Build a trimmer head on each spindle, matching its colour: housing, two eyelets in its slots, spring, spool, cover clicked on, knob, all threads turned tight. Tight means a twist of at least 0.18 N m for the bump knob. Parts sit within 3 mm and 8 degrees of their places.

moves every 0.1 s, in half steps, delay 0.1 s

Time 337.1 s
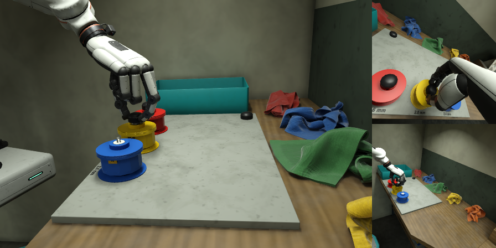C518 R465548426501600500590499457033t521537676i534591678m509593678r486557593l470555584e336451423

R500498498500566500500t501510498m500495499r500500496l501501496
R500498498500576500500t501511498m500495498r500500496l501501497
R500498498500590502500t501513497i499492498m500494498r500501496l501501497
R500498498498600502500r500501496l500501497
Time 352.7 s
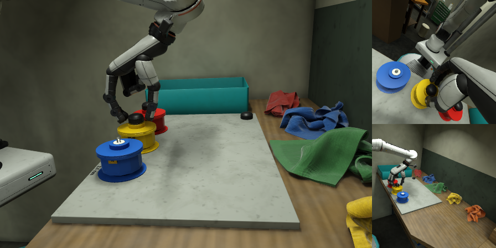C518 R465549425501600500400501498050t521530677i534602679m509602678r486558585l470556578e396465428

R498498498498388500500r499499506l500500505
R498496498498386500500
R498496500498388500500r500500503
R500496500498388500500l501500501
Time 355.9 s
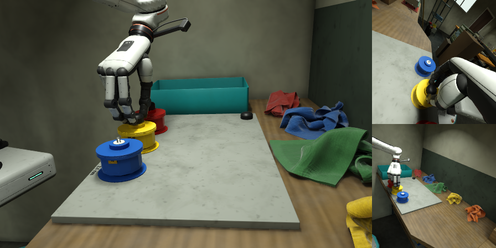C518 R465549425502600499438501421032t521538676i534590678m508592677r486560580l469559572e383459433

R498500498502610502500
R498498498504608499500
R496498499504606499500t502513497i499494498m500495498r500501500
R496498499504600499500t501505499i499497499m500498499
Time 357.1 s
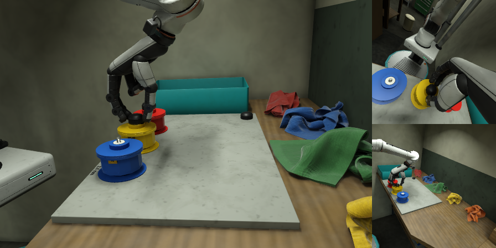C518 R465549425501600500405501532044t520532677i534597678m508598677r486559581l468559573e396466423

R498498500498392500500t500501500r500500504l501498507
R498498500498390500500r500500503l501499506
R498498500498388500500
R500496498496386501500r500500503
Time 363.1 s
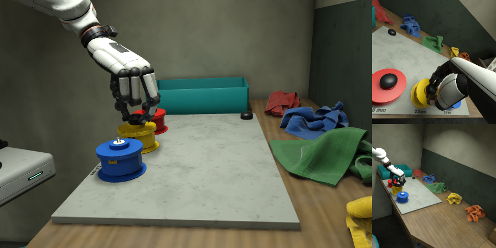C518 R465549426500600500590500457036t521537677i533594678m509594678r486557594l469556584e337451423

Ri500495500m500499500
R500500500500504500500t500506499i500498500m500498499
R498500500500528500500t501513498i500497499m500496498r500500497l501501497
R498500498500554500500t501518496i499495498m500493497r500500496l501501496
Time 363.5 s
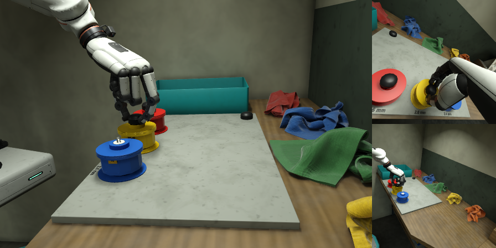C518 R466549426501600500590499457034t521536677i534591679m509592679r486557594l469556584e336451423

R500498498500566500500i499493498m500492497r500500496
R502498498500576500500t501517496i499492498m500490497r500500496l501501496
R502498498500590502500r500500496
R502498498498600502500m499491497r500500496l501501497
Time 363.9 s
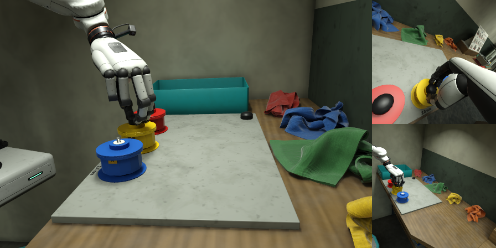C518 R465549426502600501553500415031t521539677i534591678m509592678r486557588l470557579e351451425

R500498498498608502500t502517496r499501496l500501497
R500498498500610502500
R500500498500612502500r500501496l500501497
R499500496500612502500
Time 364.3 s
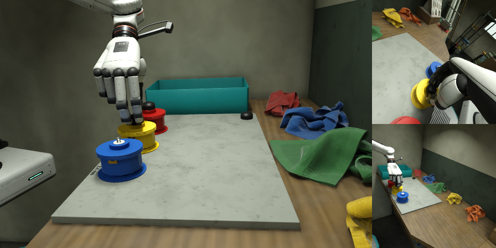C518 R465549425502600500485501401031t521539677i534591678m509591678r486558584l470558576e370454431

R500498498501612504500r500501497l500501497
R498498498503610504500
R498500498502612502500r499502498
R498498498502610500500
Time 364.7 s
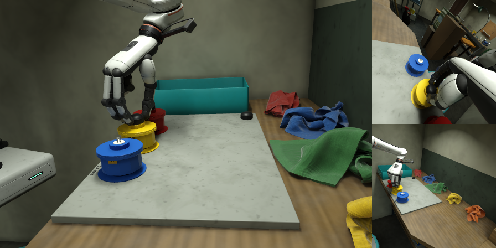C518 R465549425501600499416500446031t521539677i534591678m508591678r486559581l469559573e390462432

R498498498502608500500
R498498498504602499500t501510498i499496499m500495498
R498498498504598499500t500501500i500499500m500499500r500499500
R498498498504590499500t500499500i500501500m500501500
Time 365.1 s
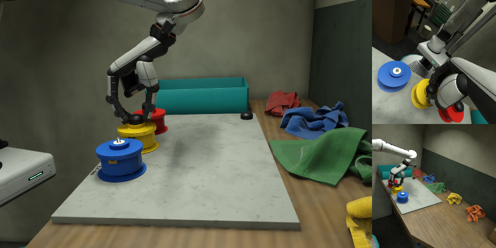C518 R465549425500600499405501533031t521538677i534591678m508591678r486560580l469560572e396465422

R498498498504554499500t500499500i500502500m500502500
R498496498504514497500t500498500i500503500m500502500
R498498498502466498500t501498500i500503500m500502500
R498498498502426498500t501493500i500508500m500508500r500500504l500499502
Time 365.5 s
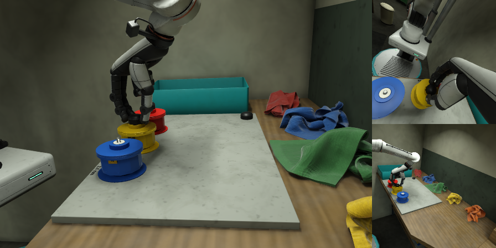C518 R465549425500600500421500561036t521536677i534593678m509594679r486559580l469560572e394464420

R498500500500406500500t500494499i500508499m500508499r500499505l501497508
R498498500498402500500t500496499r500502507l500498505
R500498500498396500500i500502500r500499508l501497505
R500498500498394500500t500501500l501498504
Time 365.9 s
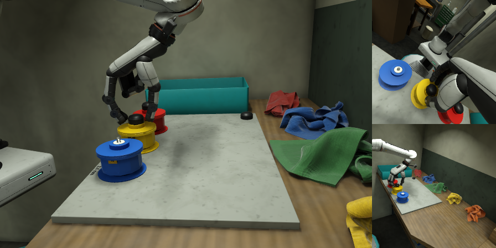C518 R465549425501600501400501492050t521530676i534602678m509602678r486559586l469557578e395465428

R498498500496394501500r500498505l501498504
R498498498496392501500r500500503
R498496498498390500500r500500502l501500502
R500496500498392498500
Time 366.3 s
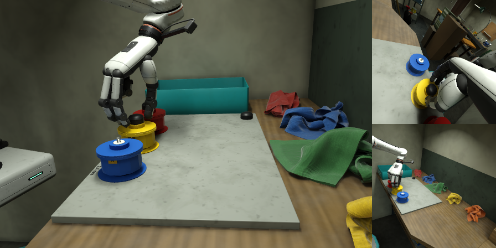C518 R465549425500600501430501428050t522531676i534602678m509602678r486557592l470554582e386460432

R500496500498392498500l500501502
R498496500498390498500r500500501
R498496500500394498500
R496496503500396498500
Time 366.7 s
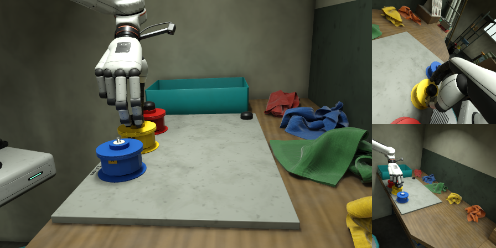C518 R466549425500600500505500400050t522531676i534602678m509602678r486557593l470555584e365453430

R498496500500402498500
R498496500502414498500
R498498500502420498500
R496498499501432496500
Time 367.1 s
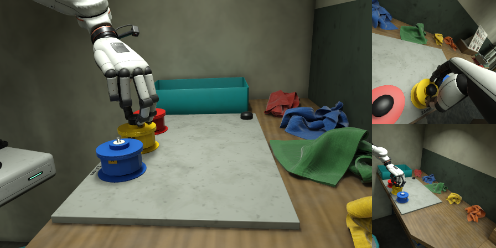C518 R466549426499600500571501429050t522531676i534602678m509602678r486557594l470555585e344451424

R498496498501450496500
R498496498502458498500
R500498498502460498500
R500498498502462498500
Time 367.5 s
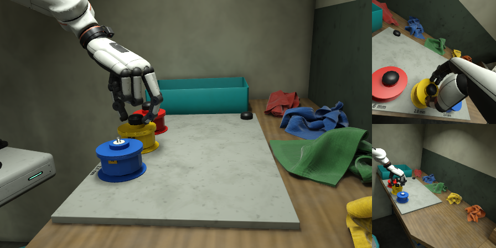C518 R465549426500600500594500466050t522531676i534602678m509602678r486557594l470555585e335451423

R500496498502462498500
R500496498502462498500
R500498498502462500500
R500498498502464500500
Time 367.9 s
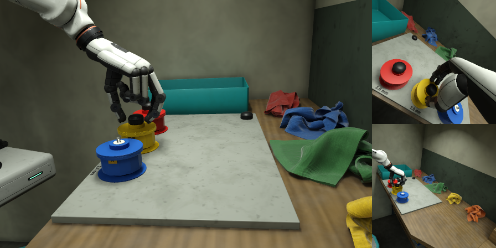C518 R465549426500600499600499494050t522531676i534602678m509602678r486557594l470555585e334452424

R500498498502464500500
R498498498502464500500
R500500498502462500500t500505500i499495500m500495500
R500498498502456500500
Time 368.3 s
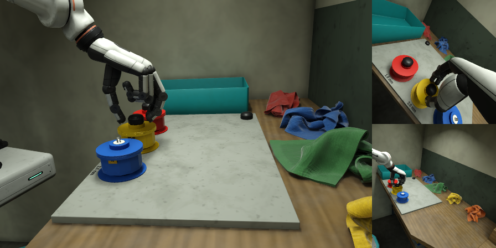C518 R465549426500600499598500522050t522531676i534602678m509602678r486557594l470555585e337451425

R500498500502452500500i500494500
R500498500502450500500t500504500i500495500m500495500
R500498498502456500500i500495500
R500498498502476502500t499499500i500494500m500495500
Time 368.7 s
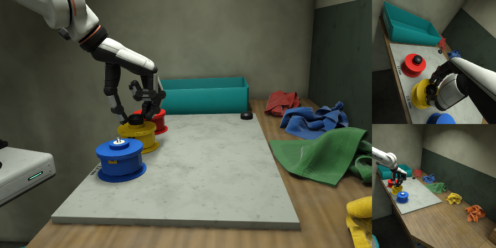C518 R465549426501600499583499555038t522536677i534595678m509597678r486557594l470555585e345451425

R500500500502492502500t499498500i500495500m500495500
Ri500499500m500495500
Rt500502500i500498500m501500500
R498500498500506500500t501510499i499496499m500499499r500500498l501500499
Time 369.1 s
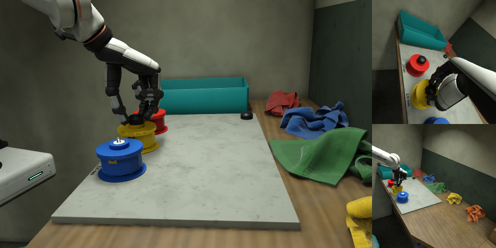C518 R466549426501600500576499565035t521535677i534591678m509591678r486557594l470555585e349451424

R498500498500524500500t501519496i499491497m500494497r500500496l501501496
R498500498500540500500t502524494i498488496m499490496r500500496
R498500498500548500500t502524493i498487496m499489496r500500496l501501496
R498500498500550500500t503526492i498486496m499488495r500500496l501501496
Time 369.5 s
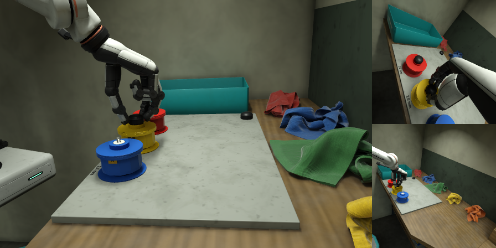C518 R465549426500600500586499551031t521538676i534590678m509591677r486558591l470556581e345451425

R498498498500546500500r500500496
R498498498498540498500r500501496l500501497
R498500500498538498500r499501496l500501497
R498498500498536500500
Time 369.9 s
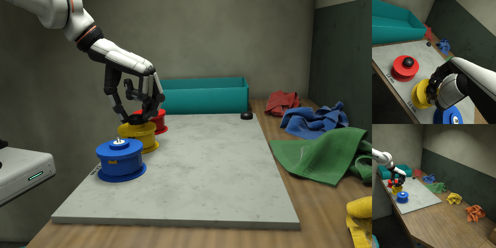C518 R465549426500600501598499519030t521539676i535590678m508591677r486558586l470557577e337451426

R500498498500536500500t504524493r499501496l500501497
R500500498500538500500
R498498498498538500500
R498498500498540500500r500502498l500501499
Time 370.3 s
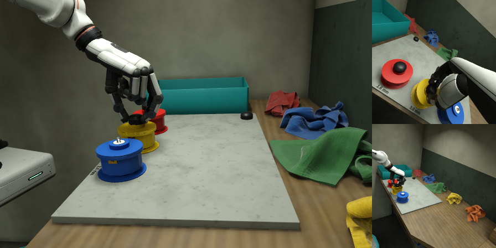C518 R465549426501600501600499491030t521539676i535590678m508591677r486559581l469559574e334452424

R500500498500540500500
R500498498500542500500
R500498498498540502500
R500498498498548502500
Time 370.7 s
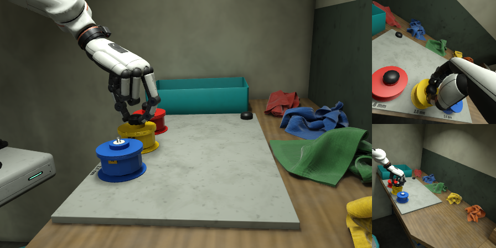C518 R465549426501600501592499461030t520539676i535590678m508591677r486560580l469560573e335451423

R500498498498566500500t506525493r500501499
R500498498500580500500
R500498498500590500500
R500498498498596502500
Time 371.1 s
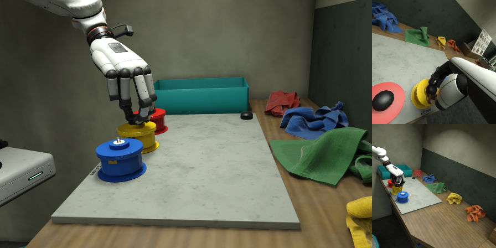C518 R465549426502600501564500424030t520539676i535589678m508591677r486561579l469560572e345451424

R498498498498580502500
R498498498500548502500
R497498496500520502500t512525493
R497498496500508502500
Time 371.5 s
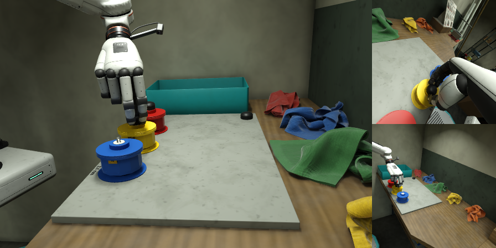C518 R466549426502600500515500401029t516539676i535588678m508592677r486561579l469560572e361452429

hold
Rt514525492i496487495
hold
Rt515526492
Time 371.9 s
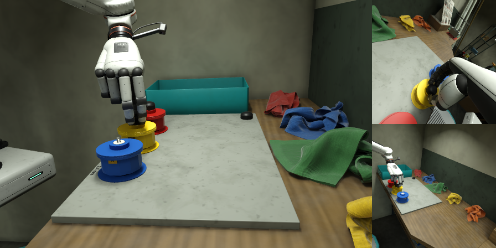C518 R466549426501600500513500401029t516539676i535588678m508592677r486561579l469560572e362452429

R496498499
R496498499500522502500
R497496496500552502500t515526493
R498498498500556500500
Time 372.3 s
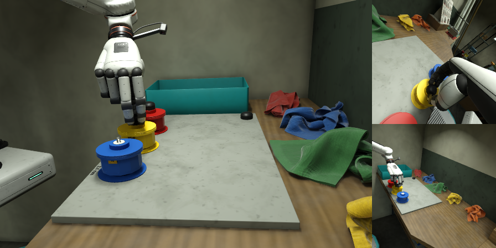C518 R466549425501600500507500400030t518539676i535589678m508591677r486561579l469560572e364452430

R496498499500538500500
R493498497502520500500
hold
hold
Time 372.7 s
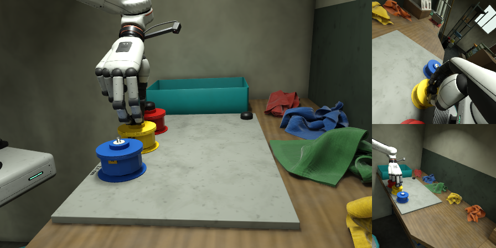C518 R466549425501600500479500402030t520539676i535588678m508592677r486561579l469560572e372454432

Rt510518496i497490497m500491497
Rt503505499i499497499m500497499
Rt500499500i500501500m500501500
R494498499t500499500i500502500m500501500
Rt500499500i500502500m500502500
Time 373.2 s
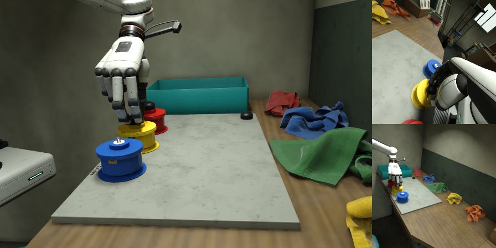C518 R466549425501600500478500402032t519537676i535590678m508593678r486561579l469560572e372454431

Rt500499500i500502500m500503500
Rt501495500i500508500m500507500r500499502l500499502
Rt501492500i499512500m500507500r500498506l501497504
Rt501495500i499509500r500498505l501497508
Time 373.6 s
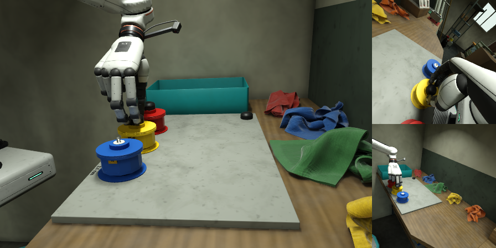C518 R465549425501600500477500403039t520535676i535594678m508596678r486561580l469560573e372455432

Rt501499500i499504500r500498509l501499504
R500496498m501501500r500500505l500500502
R500484498r499501505l500500502
R502470502500496500500r500499505l501498506
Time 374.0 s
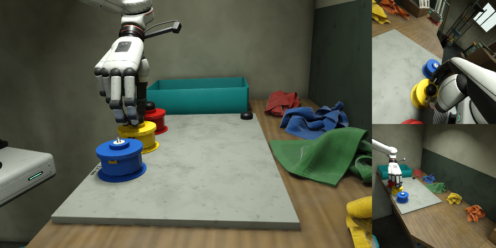C518 R465549425501600500477500403050t521530676i534603678m509601678r486558589l469557579e372455432

R516462512500482500500i500499500r500500503l500500502
R536462525500466500500r500499502l501500502
R561474539500448500500l501500502
R581490550500432500500r500499501l501500502
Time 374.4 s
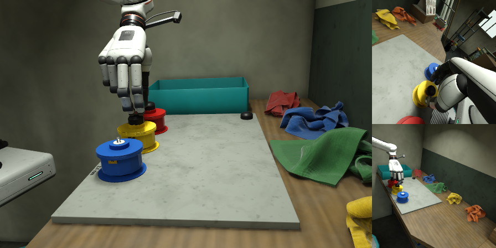C518 R470542428501600500491500400050t521531676i534602678m509602678r486558593l469556582e371454432

R585500556500424500500l500499501
R588504557502422498500
R586508558501424496500
R588510557503424495500
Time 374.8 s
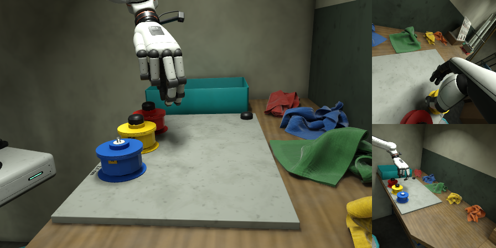C518 R488541440498600499544500410050t521531676i534602678m509602678r486557594l469555585e375456434

R585514556503424495500
R585514556503424495500
R585516554503426495500
R583516552505430495500
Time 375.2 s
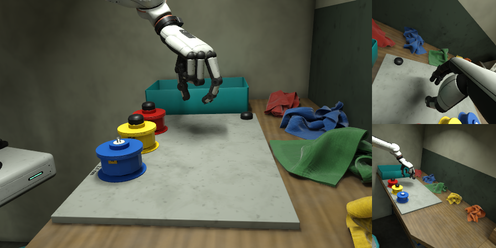C518 R508544453498600499586501449050t521531676i534602678m509602678r486557594l469555585e381458435

R574516547505436495500
R565514541505444495500
R560514535505448495500
R556514534505452495500
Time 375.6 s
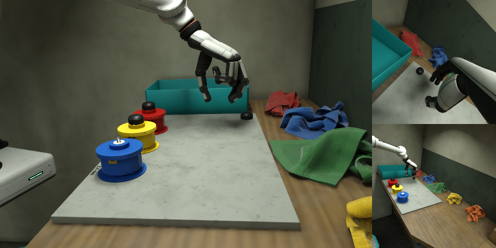C518 R524548464498600499600502496050t521531676i534602678m509602678r486557594l469555585e393464436

R556516534503452495500
R556518534503452495500
R552520533506456497500
R545518528506462497500
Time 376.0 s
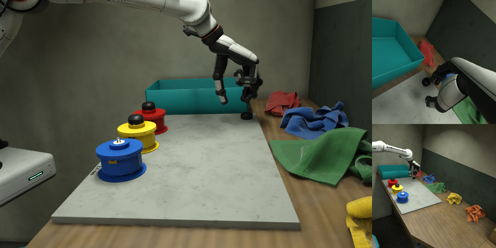C518 R537552471500600499594501533050t521531676i534602678m509602678r486557594l469555585e407475436

R534518521504472497500
R523514515504480499500
R511510508504490499500
R504504501502496498500
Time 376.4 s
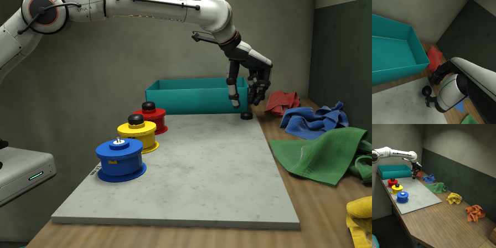C518 R545556476500600500584500554050t521531676i534602678m509602678r486557594l469555585e418487437

hold
hold
R498498498
hold
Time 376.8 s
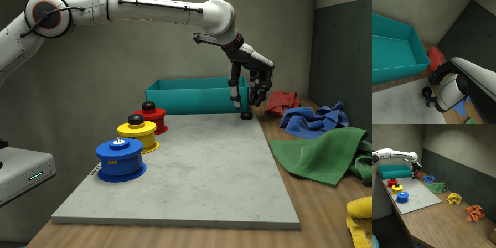C518 R546557477501600500583499556050t521531676i534602678m509602678r486557594l469555585e419488437

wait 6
R496496501
hold
hold
hold
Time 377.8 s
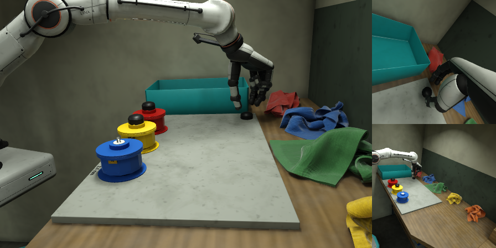C518 R546557477501600500583499555050t521531676i534602678m509602678r486557594l469555585e419488437

R498502498
R498508498
R498516498
R496522499
R496526499
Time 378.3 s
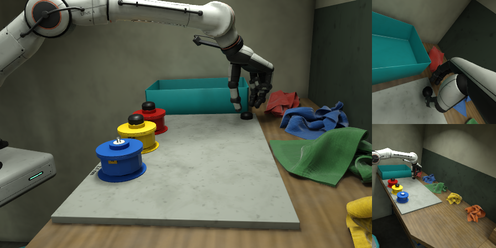C518 R546559477501600500583499555050t521531676i534602678m509602678r486557594l469555585e419488437

R498522498
R498518500
R498512500t500502500i500498500m500498500
R498504500t500504500i500496500m500496500
